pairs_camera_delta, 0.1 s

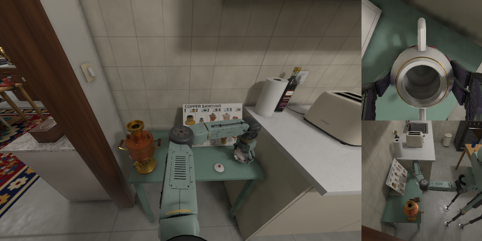R 378 209 740, 16 76 63, 49 50 -72, 92. Base. Camera 648, 0 -82 -57

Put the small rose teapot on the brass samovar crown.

position x=-6 y=-36 z=-26 rotation rx=+0.0 ry=-0.8 rz=-0.6 grip=-17 | base forward=+0 left=+0 turn_left=+0.0
